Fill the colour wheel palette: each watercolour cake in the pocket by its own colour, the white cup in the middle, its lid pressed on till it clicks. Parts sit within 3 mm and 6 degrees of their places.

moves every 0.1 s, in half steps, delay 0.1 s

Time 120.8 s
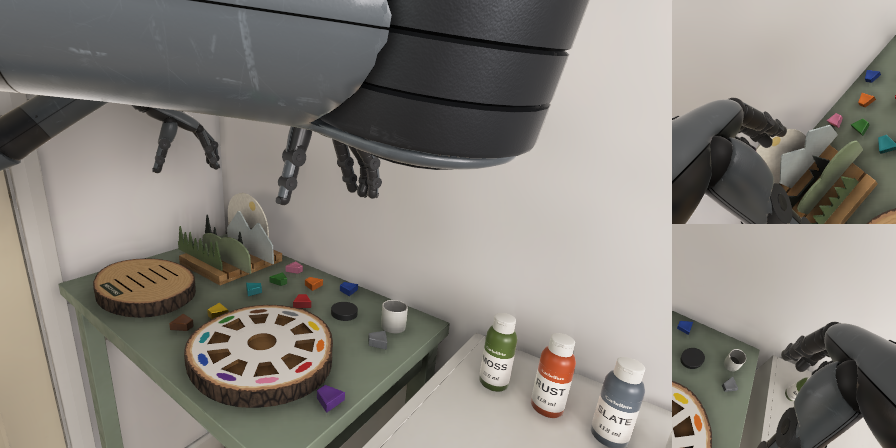C519 R495536392500600500583500555096t517487622i529606624m506607625r482607621e507495295 L421545475501600500416501445096t517513622i529394624m506393625r482393621e335542420

hold
Lm500502500
Lm500519499r501511502
Lm500544486r504542495
Li500501500m500555464r505563468
Lm500540458r503550450
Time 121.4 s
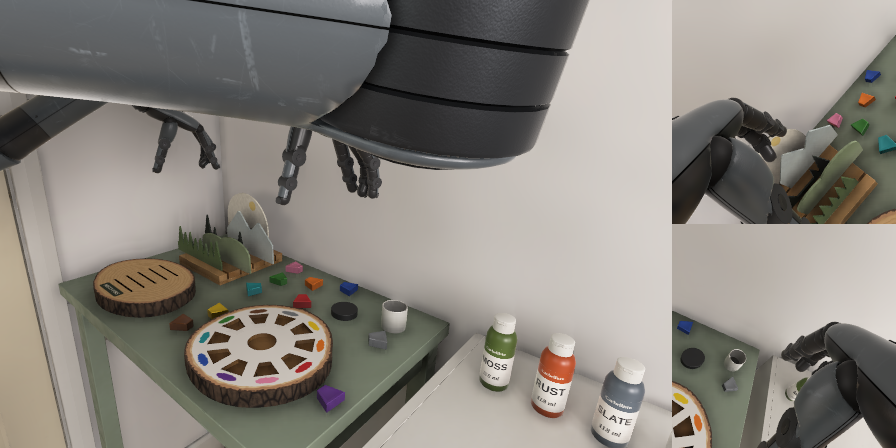C519 R495536392500600500583500555096t517487622i529606624m506607625r482607621e507495295 L421545475501600500416501445080t517513622i529395624m506439609r486438613e335542420

Lm500517470r501522457
hold
Lm500501494r500501493
Lt500497501i500502501m500500495r500500495
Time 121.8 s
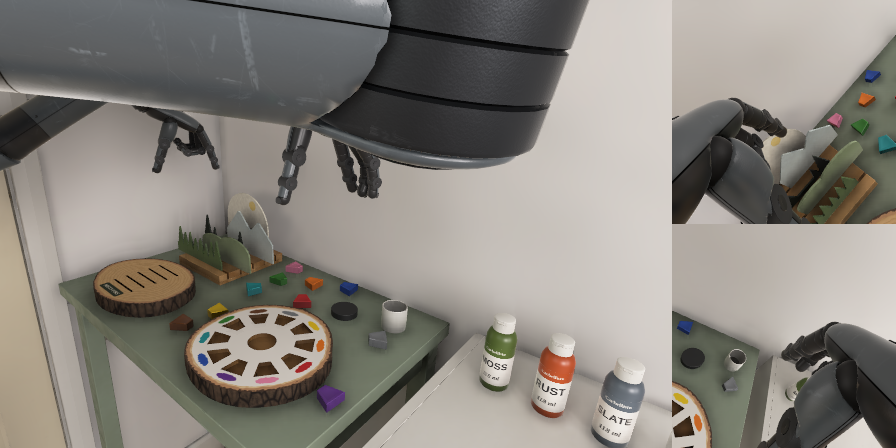C519 R495536392500600500583500555096t517487622i529606624m506607625r482607621e507495295 L421545475501600500416501445071t517513622i529395624m506456578r487460570e335542420

R500476500 L523508492502508500500
R500440500 L559520479504522501500t500499500i500503501r500499498
R500410500 L586532473507534502500t500496501i499506501
R502394500 L602540471509544502500t500496501i500506501
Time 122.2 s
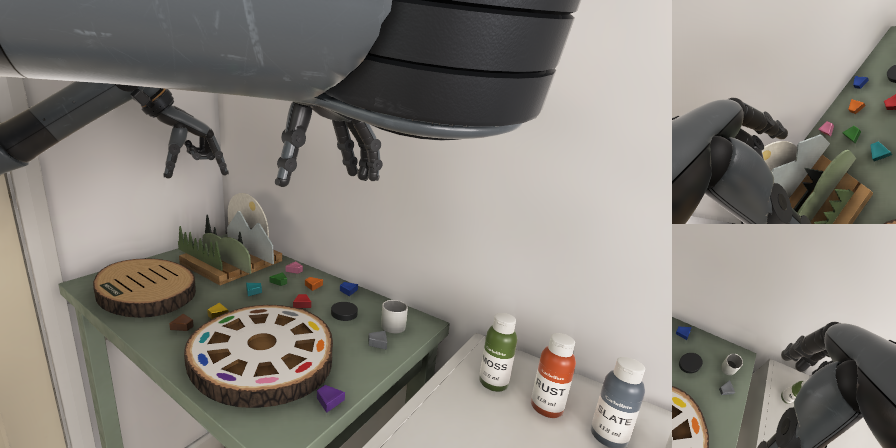C519 R494524392500600501583500555096t517487622i529606623m506607625r482607621e508489296 L432549471500600503409501458066t517510623i529399625m506456575r487460567e339541424

R502390500 L600546478511550501500t500492501i500505500
R500392500 L586548489512554499500t500493501i500504500
R498406500e497464519 L570548499512554497500t500490500i499508500
R498426500 L557546507511554495500t500497500i500504500
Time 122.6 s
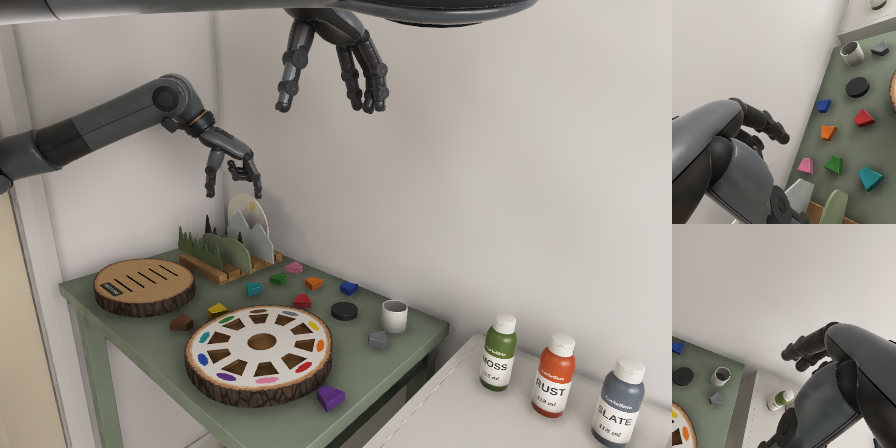C519 R495501392500600500583500555096t517487622i529606623m506607625r482607621e507479299 L451559469502599511400502496053t517500624i528407625m506456575r487460567e348540432

R498454500 L554544509511554495500t500486501i499514501m500501498r500500498
R500480500 L552546512511554493500t500499500i500502500m500501500r500500501
L550560512511552493500t500495499i500505499m500500501r500500501
L546584511509550494500t500495499i500507499r500500501
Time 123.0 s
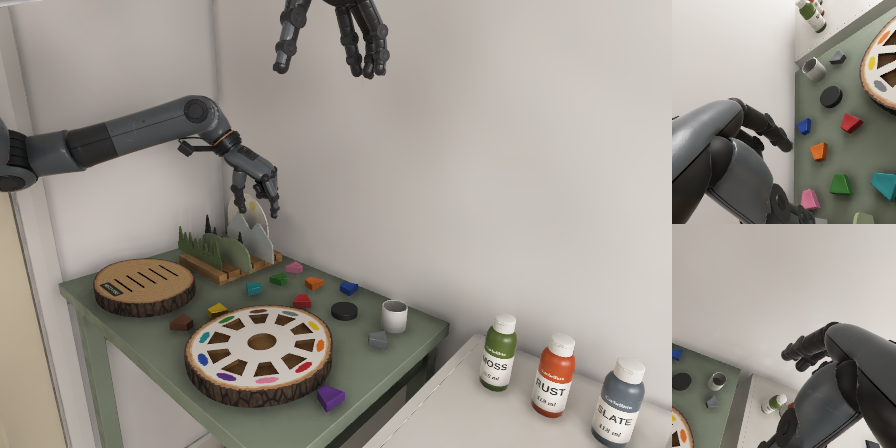C519 R494495392500600500583500555096t517487622i529606623m506607625r482607621e507477300 L463570471511598517407504535042t517494624i527415625m506457574r487460567e357538437

L535600508507538494500t500492499i499510499
L522610505505524495500t500491500i500505500
L509600502501512498500t500498500i500504500
L502584501t500499500
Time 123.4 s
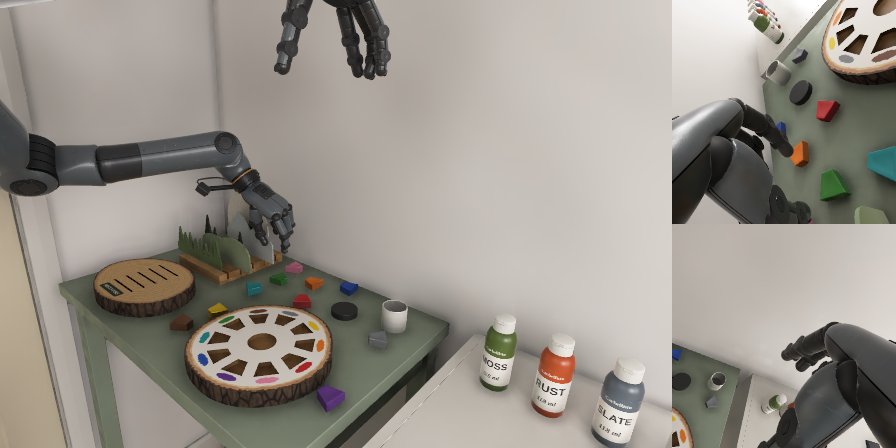C519 R495496392500600500583500555096t517487622i529606623m506607625r482607621e507477300 L469593473517597517416505554028t517485624i526423625m506456575r487460567e365541436

L500552500501502498500t500498500
L500522498t500495499i500505499
Lt501487498i499513497m500500497r500500497
Lt500499500i500499500m500501500r500500499
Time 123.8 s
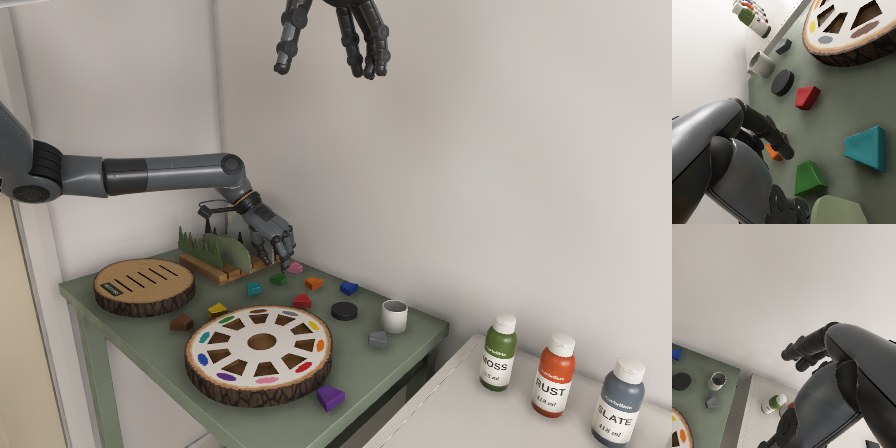C519 R495496392500600500583500555096t517487622i529606623m506607625r482607621e507477300 L469599473518597517417506555020t517479623i526431624m506456574r487460566e367543434

Lm500500501r500500501
L504506499t499505501
L514516497r500500501
L516522496
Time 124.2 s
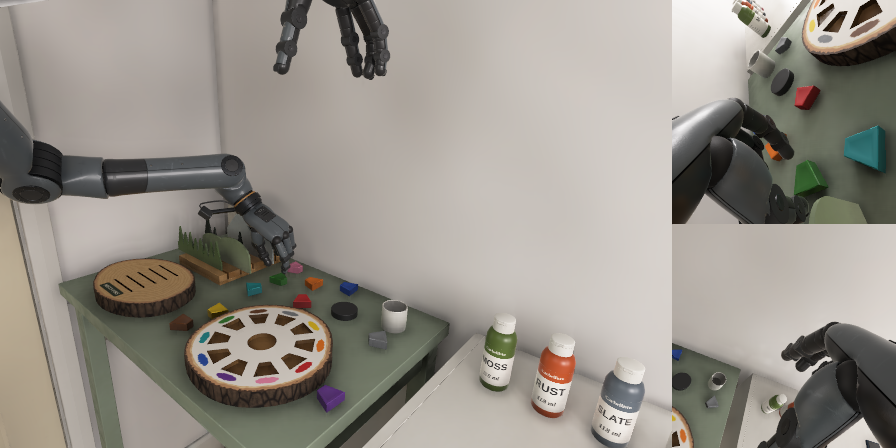C519 R494495392500600500583500555096t517487622i529606623m506607625r482607621e507477300 L470601472518597517417506555024t517481623i526426625m506456575r487460567e368543434

L509526496
L503522497
L500514500t500499500
L500506500t500494500i500504500
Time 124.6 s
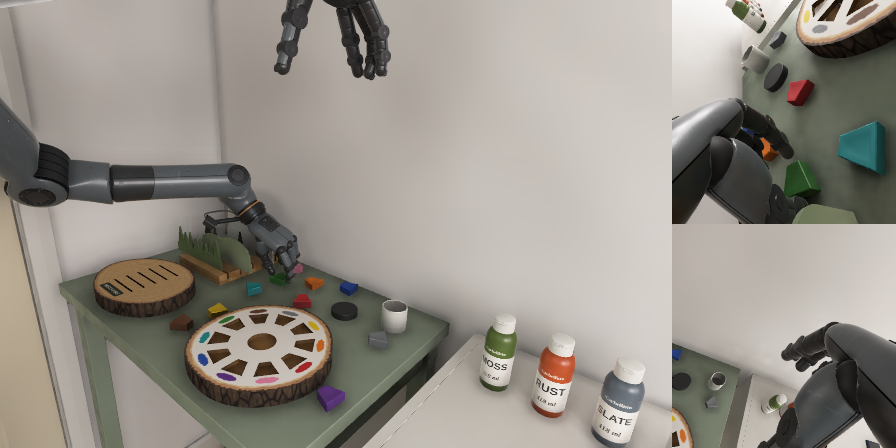C519 R495496392500600500583500555096t517487622i529606623m506607625r482607621e507477300 L472606472518597517417506555024t517482624i526426625m506456575r487460567e370544433

L500504500
Lt500495500i500504500
Lt500496500i500504500
Lt500496500i500504500
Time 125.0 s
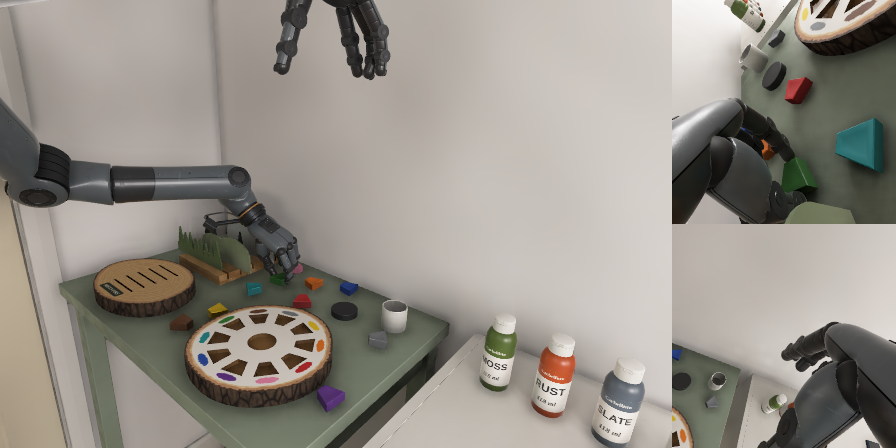C519 R495496392500600500583500555096t517487622i529606623m506607625r482607621e507477300 L472606472518597517417506555016t517475624i526431625m506456575r487460567e371544433

Lt500501500i500499500
Lt501496499i500504499m500500499r500500499
Lt501491498i499508498m500500497r500500497
Lt501489497i499511497
L498478492m500500497r500500497
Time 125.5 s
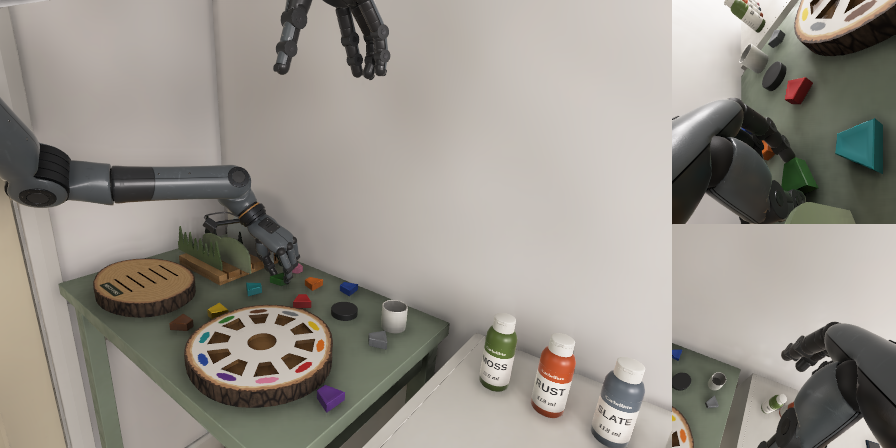C519 R495496392500600500583500555096t517487622i529606623m506607625r482607621e507477300 L472606472518597517417506555014t517474623i525431624m506456573r487460565e371544433

L499444480t501489498i499511498m500500497r500500497
L498434449502498501500m500500497r500500497
L495450411503496503500m500500497r500500497e454516474
L492474385503494503500t503489498m500500497r500500497
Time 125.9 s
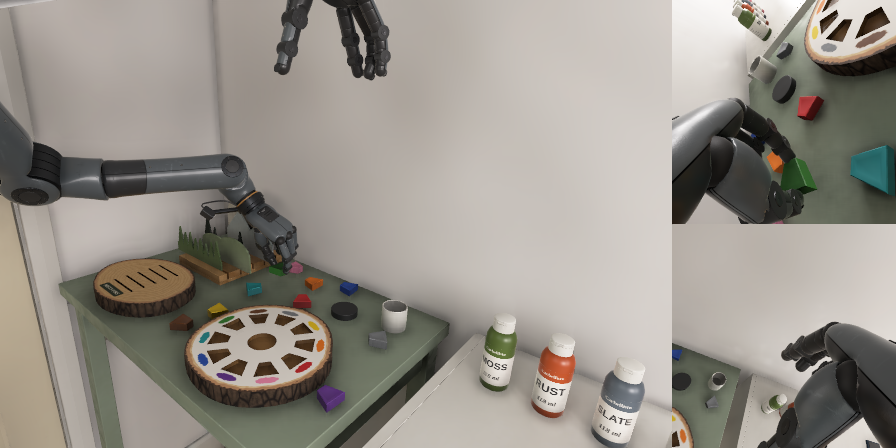C519 R495496392500600500583500555096t517487622i529606623m506607625r482607621e507477300 L471596464517597519416504554013t516474623i525432625m506456570r487460561e363545431

L492490376502494501500
L492498376502494501500i499511497m500500497r500499498
L490500377503494503500
L478502384503490503500m500500497r500499498
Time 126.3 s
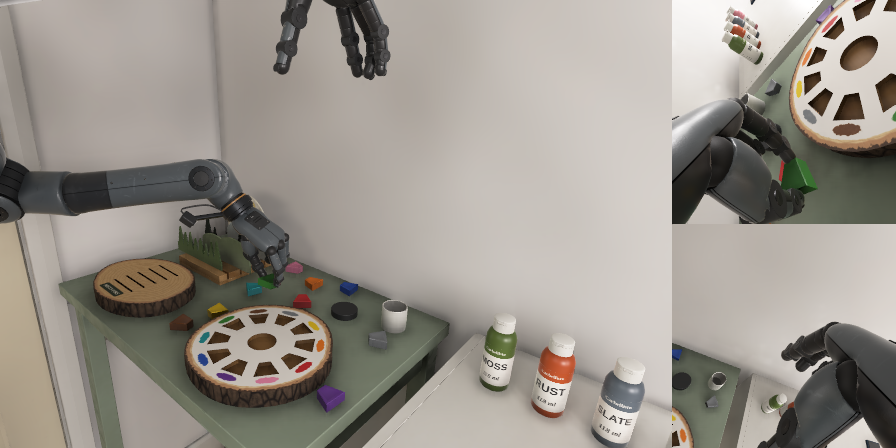C519 R495496392500600500583500555096t517487622i529606623m506607625r482607621e507477300 L469593438514597522413502550013t516474623i525432625m506456566r487459558e355551421

L463502392505488505500e460526431
L454504414505488505500e459518436
L456508445505488505500m500499499r500499499e463508449
L469510473e474502469
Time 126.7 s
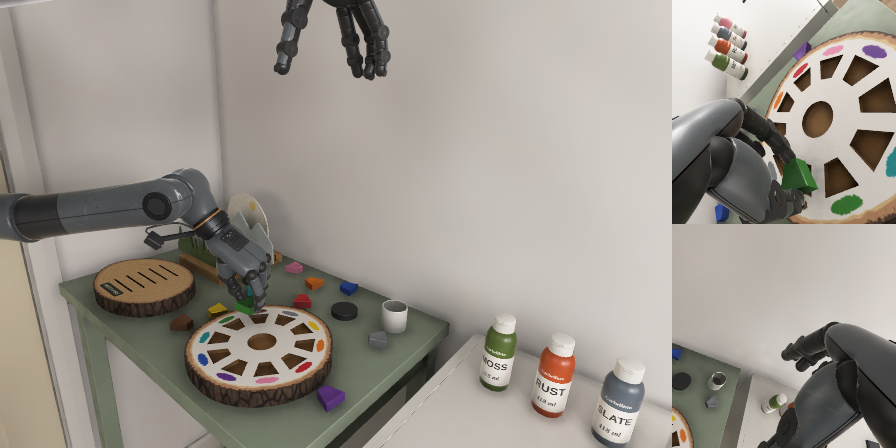C519 R494495392500600500583500555096t517487622i529606623m506607625r482607621e507477300 L461594417509596526409497542013t516474624i525432625m506456564r487458557e346555407

L487506491500498502500
hold
hold
L500500500
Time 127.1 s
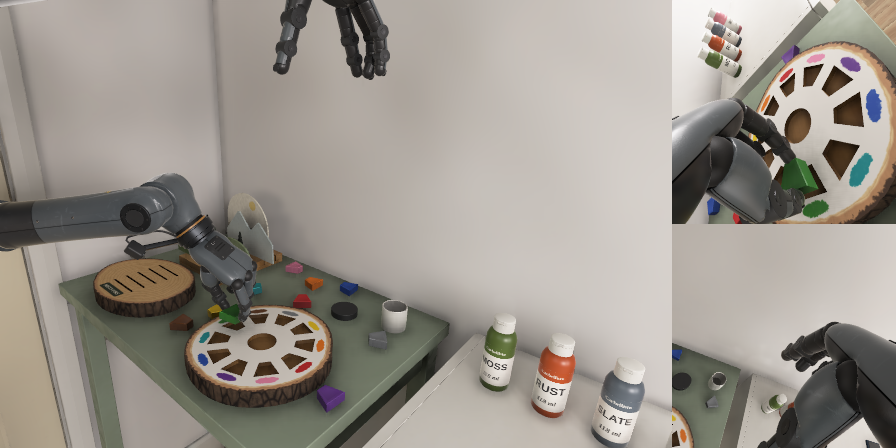C519 R495496392500600500583500555096t517487622i529606623m506607625r482607621e507477300 L458595415507596527408496540014t516474624i525432625m506455563r486457556e345555406

hold
hold
L499506502
L496514507500502498500
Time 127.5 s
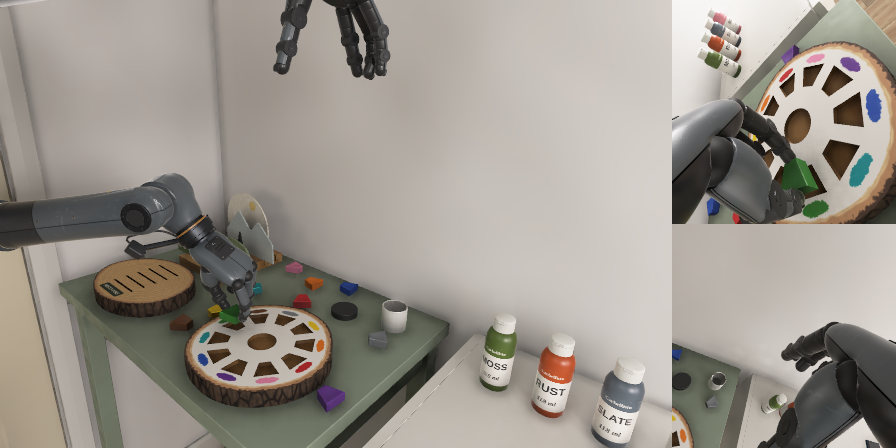C519 R494495392500600500583500555096t517487622i529606623m506607625r482607621e507477300 L458595415507596527408496540014t516474624i525432625m506455563r486457556e345555406

L496516507
L497514505500502498500
L500508500
L501504498
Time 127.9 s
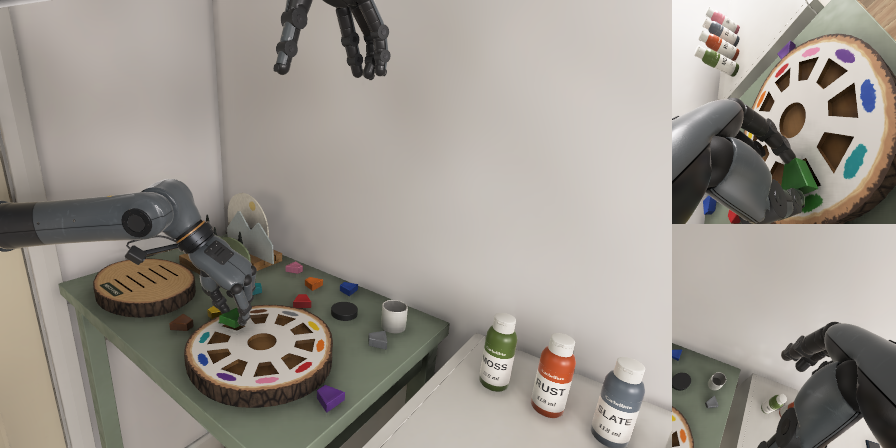C519 R494496392500600500583500555096t517487622i529606623m506607625r482607621e507477300 L457599417509596527409497541014t516474624i525432625m506455563r486457556e344554406

L503502497
L505502495500500498500
L503502497497500495500
L498504500491500490500
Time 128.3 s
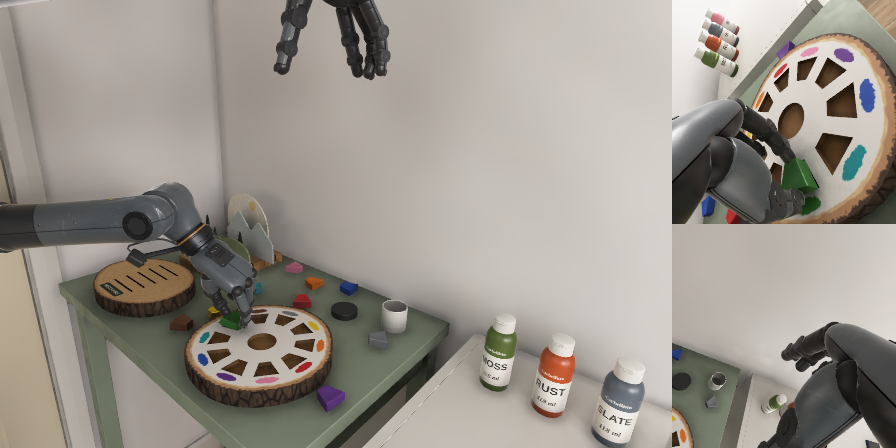C519 R495496392500600500583500555096t517487622i529606623m506607625r482607621e507477300 L458599416510596526409498541014t516474624i525432625m506455563r486457556e344554406

L497504503489500490500
L497502503494500491500t503490498i499510497
Lt501495499i499505499
L498500500t499500500i500499500
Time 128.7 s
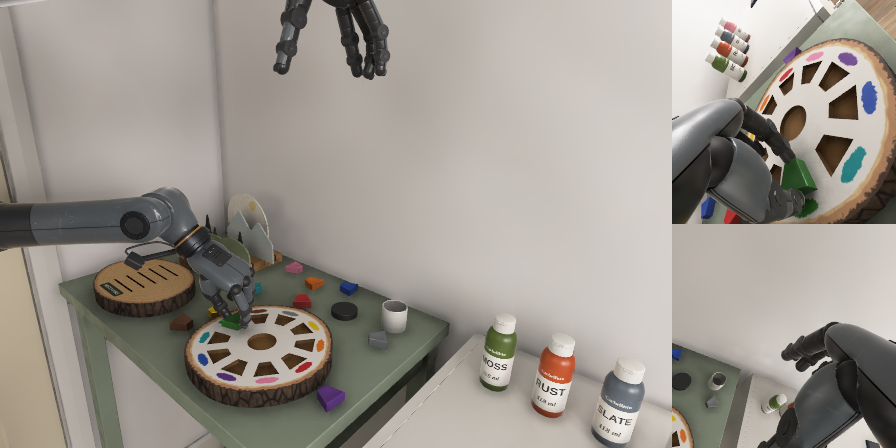C519 R494496392500600500583500555096t517487622i529606623m506607625r482607621e507477300 L458600416516596521409507541014t516474624i525432625m506455563r486457556e341553405

Lt500501500
Lt500502500i500499500
L500498500498500500500t500502500i500498500
Lt500503500i500497500
